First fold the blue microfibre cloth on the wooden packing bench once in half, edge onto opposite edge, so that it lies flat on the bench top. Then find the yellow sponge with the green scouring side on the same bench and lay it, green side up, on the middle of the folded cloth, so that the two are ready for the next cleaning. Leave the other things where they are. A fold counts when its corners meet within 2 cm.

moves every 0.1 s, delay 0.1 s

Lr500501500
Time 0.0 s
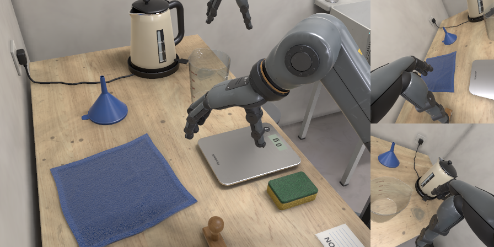C539 R532610500500600500409500542096t517487622i529606624m506607625r482607621e602573564 L519607375500600500591500458096t517513622i529394623m506393625r482393621e606618346

L493504498500497500500t500495502i499506501m500506500r501506500
L481511495500492500500t500489502i499511501m500512500r501512500
L469517492500488500500i499511501m500512500r501512500
L460522489500485500500t500489500i499512500m500512500r501512500
L456524488500483500500t500490500i499512500m500512500r501512500
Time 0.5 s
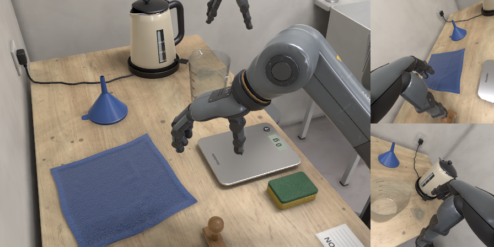C539 R532610500500600500409500542096t517487622i529606624m506607625r482607621e602573564 L510612372501600500595499470080t517502624i528406625m506405625r483406621e604617345

L455525488500482501500t500490500i499511500m500512500r501512500
L455524489500482501500t500489500i499511500m500512500r501512500
L456525489500482501500t500490500i499512500m500512500r501512500
L456525489499482501500t500491500i499511500m500511500r501510500
L455525489499482501500t500491500i499506500m500505500r500505500
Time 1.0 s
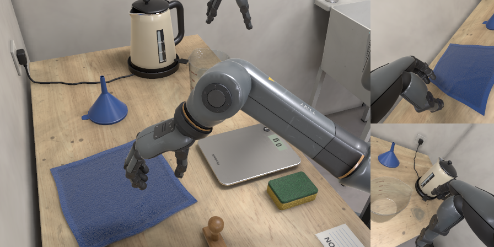C539 R532610500500600500409500542096t517487622i529606624m506607625r482607621e602573564 L486625365501600501600499502045t517486624i526425625m506425625r485425621e593612346

L454525489500482501500t500501500m500501500r500503500
L455526489500482501500t500491498i499507498m500504499
L455526490500482501500t500498500i500501500m500502500
L455525490500483501500t500498500m500501500
L457527490500483501500t500491499i500503500m500502500
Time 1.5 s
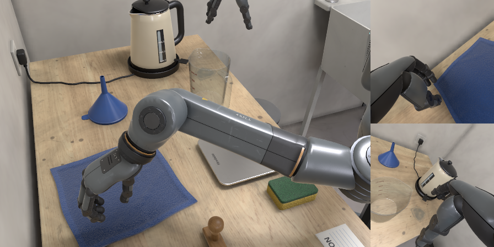C539 R532610500500600500409500542096t517487622i529606624m506607625r482607621e602573564 L463639359501600500594499535031t517478623i525432624m506430624r485430621e576608352

L460530491499483501500t500498500i500499500m500499500
L469531494499487501500m500499500
L481529498499493501500m500499500
L492521499
L498510500
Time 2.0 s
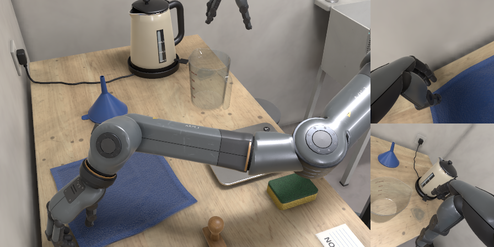C539 R531610500500600500409500542096t517487622i529606624m506607625r482607621e602573564 L447654355501600500584499554030t517476624i526430625m506430624r485430621e559611368

hold
hold
hold
L504502498
L509506495
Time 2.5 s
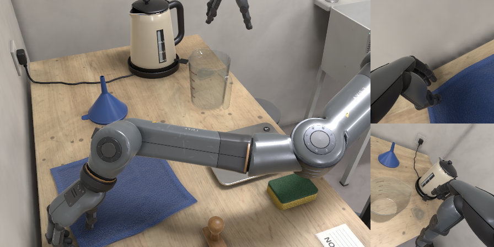C539 R532610500500600500409500542096t517487622i529606624m506607625r482607621e602573564 L447655354500600500584500554030t517476624i526430625m506430624r485430621e558612369

L510510494
L507513496
L503512499501500500500
L501510500
hold
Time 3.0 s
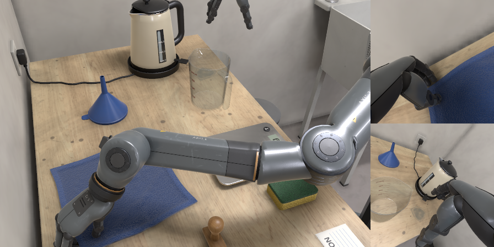C539 R532610500500600500409500542096t517487622i529606624m506607625r482607621e602573564 L450659352500600500584500554029t517476623i526430625m506430624r485430621e562614366

L500508500i500501500r500501500
L499507500t500497500i500505500m500505500r500505500
hold
L500506500i499505500m500505500r500505500
Lt501500500i500501500m500499500r500505500
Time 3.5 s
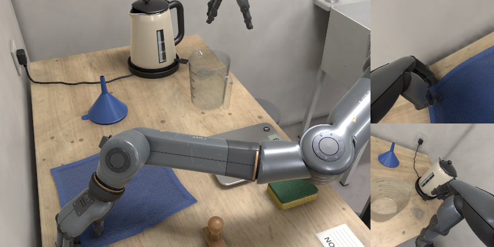C539 R532610500500600500409500542096t517487622i529606624m506607625r482607621e602573564 L450659353500600501584499554024t516475623i525435625m506434624r486434621e562614366

L499505499t502486497i499508498m500504499r500506500
Lt503473491i499515495m500507497
Lt504467487i499518493m500510496
Lt502479491i499512495r500502500
L500503500t503480491i499514494m500506498r500503500
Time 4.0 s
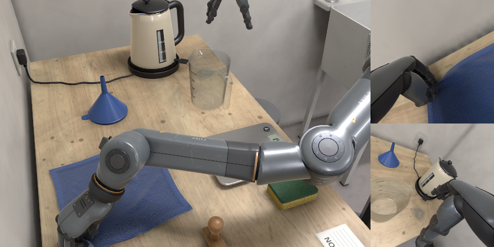C539 R532610500500600500409500542096t517487622i529606624m506607625r482607621e602573564 L450660353500600501584500554000t518459619i524443623m506441622r486440621e562615366

Lt503479491i499515494m500506499
Lt503479490i499516494r500503500
L500504500t503478489i499518493m500507498r500503500
L500505499t503477489m500508497r500503500
Li498519493
L500505500t504476488i498519492m500508497r500502500
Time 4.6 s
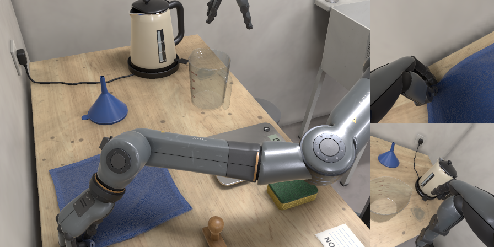C539 R532610500500600500409500542096t517487622i529606624m506607625r482607621e602573564 L450659353499600501584500554000t517458620i524443624m506443623r487446621e562615366

Lt504475488i498520492m500509497r500502500
hold
Lt504474487
Lt504473487i498521491m500509496r500502500
L503499501
L507489503500501499500m500510496
L513476505t504472486i498522490m500511495r500501500
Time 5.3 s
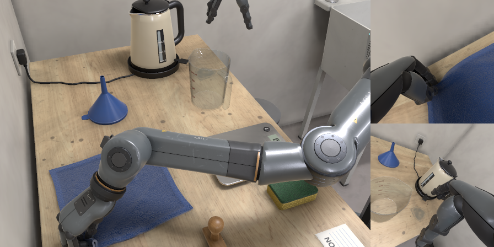C539 R532610500500600500409500542096t517487622i529606624m506607625r482607621e602573564 L451659353500600500584500554000t517459621i524443625m506444624r487449621e562615366

L520463509500502500500r500501500
L527461513500503500500
L531464515500503500500i498523490r500501500
L535473517500503499500
L540483519500504499500t504471485m500511495
